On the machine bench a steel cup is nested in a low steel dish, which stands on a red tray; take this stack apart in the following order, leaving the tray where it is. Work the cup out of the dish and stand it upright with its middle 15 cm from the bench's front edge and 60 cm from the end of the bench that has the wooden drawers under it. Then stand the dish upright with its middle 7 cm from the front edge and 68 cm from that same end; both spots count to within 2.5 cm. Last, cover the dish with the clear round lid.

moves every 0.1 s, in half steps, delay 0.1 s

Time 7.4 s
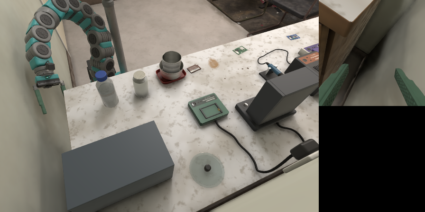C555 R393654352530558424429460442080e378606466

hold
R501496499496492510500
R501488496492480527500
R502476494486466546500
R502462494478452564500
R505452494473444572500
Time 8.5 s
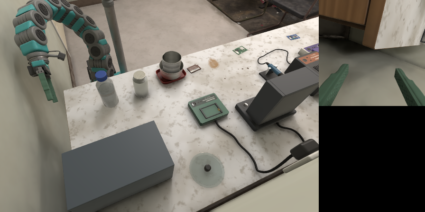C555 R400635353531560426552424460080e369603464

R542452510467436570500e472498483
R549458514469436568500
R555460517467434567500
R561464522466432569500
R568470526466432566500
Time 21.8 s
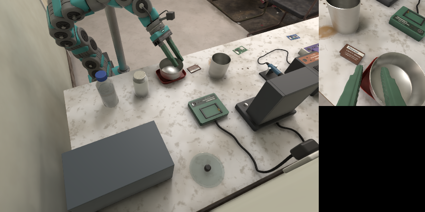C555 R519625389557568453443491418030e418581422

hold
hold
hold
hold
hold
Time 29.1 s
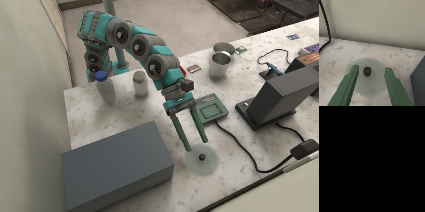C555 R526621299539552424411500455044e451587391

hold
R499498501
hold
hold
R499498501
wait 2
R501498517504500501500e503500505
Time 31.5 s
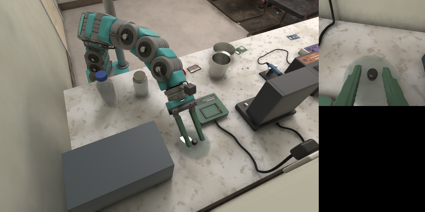C555 R527630305536559428410500455031e452589392

hold
hold
R497486500
R497468500
R496454502
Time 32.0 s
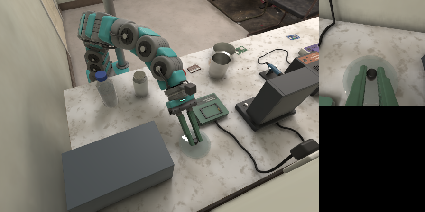C555 R527629305536559428411500455017e452589392

R497452503
R500464503
R499482499
hold
hold
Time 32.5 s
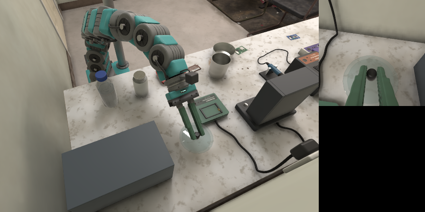C555 R527620305536559428410500455017e454585395

hold
R507492522500498500500
R517482547500494500500
R524474572501488499500
R529466590501484499500
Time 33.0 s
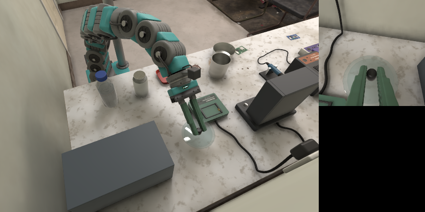C555 R530618312538559428412499453017e453582399

R534464600501480499500
R536466601501478499500e482480529
R537466603500476500500
R537466605501474501500
R539470607501472501500
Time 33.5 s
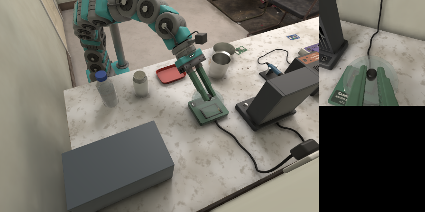C555 R540609339551558437423499437017e448576408

R539470607501472499500
R536472607501470499500
R536472607501470499500
R538474608501470499500
R538478608500472500500
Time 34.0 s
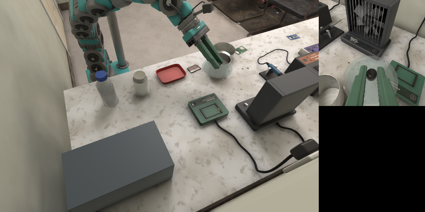C555 R550603365565558451440500420017e446573414

R538484608500472500500e511498518
R539490610501472499500
R542500607501474499500
R543514602501478499500
R542538588500480500500
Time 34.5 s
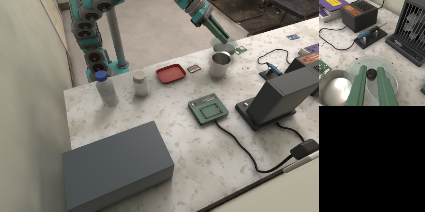C555 R562601395575559469462500408017e449572420

R537556573500482500500
R524558545501486499500
R511546521501492499500
R503526505
R499508501500498500500
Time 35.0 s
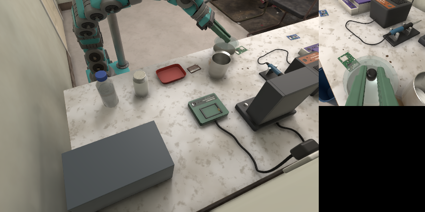C555 R570614411579558479474500403017e454575423

hold
hold
hold
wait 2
R499498499
hold
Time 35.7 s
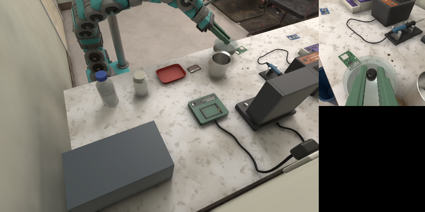C555 R571615411579558480475500403017e454576422

hold
R497498500
hold
R497502500
R496512502
R496518502
R497518500
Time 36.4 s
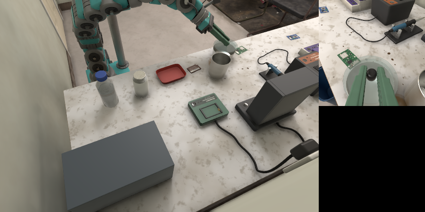C555 R570617411579558479475499403017e454576422

R499514501
R497510503
R497504503500500500521
R497502500
hold
hold
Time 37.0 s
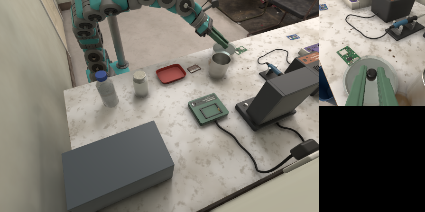C555 R570620411579558479475500403017e454577422

hold
hold
hold
hold
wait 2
R489486503500498500540
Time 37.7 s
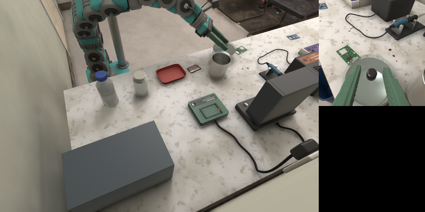C555 R570621411579558479475500403038e454577422

R478472507500498500540
R465458509500500500540e471488496
R457450513500500500538
R453446511
R457450510
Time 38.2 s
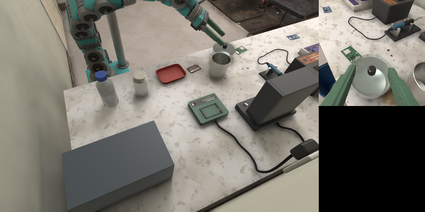C555 R564613413579558480476500403060e447574421

R465460509
R473470506
R486482501
hold
R499498501
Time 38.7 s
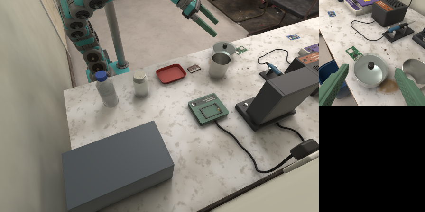C555 R555603415579558480476500403080e440570422

hold
hold
hold
hold
hold
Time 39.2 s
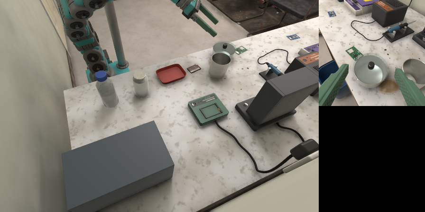C555 R556603415579558480476500403080e440570422

hold
hold
hold
hold
hold
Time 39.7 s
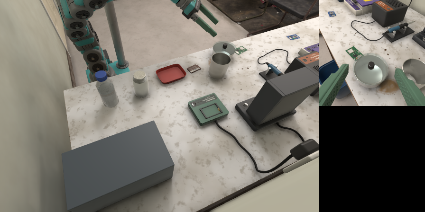C555 R556603415579558480476500403080e440570422

done
